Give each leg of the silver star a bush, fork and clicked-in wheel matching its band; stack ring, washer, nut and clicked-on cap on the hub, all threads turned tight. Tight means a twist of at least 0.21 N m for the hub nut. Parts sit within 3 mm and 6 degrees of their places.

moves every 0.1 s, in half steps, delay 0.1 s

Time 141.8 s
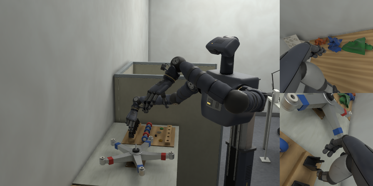C515 R483704742478597503484500401043t515518624i523576625m506576626r490540566l479539559e566644739 L518600551500600500590500544096t515512623i521394624m504394625r487393622l472396602e593580507

R503534499
R503542499500502500500
R500538500
R500532500
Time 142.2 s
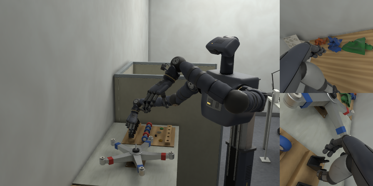C515 R484710742478597503484500401043t515518624i523576625m506576626r490540566l479539559e565646737 L518600551500600500590500544096t515512623i521394624m504394625r487393622l472396602e593580507

R501526498
R500516500
R500508500
hold
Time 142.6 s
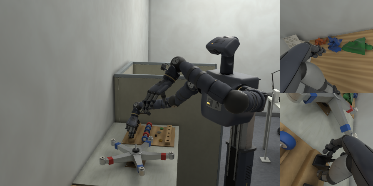C515 R484716742478597503483500401043t515518624i523576625m506576626r490540566l479539559e563647735 L518600551500600500590500544096t515512623i521394624m504394625r487393622l472396602e593580507

hold
Rt500504500i500496500m500495500
Rt500505500i500495500
Rt500505500i500495500m500494500
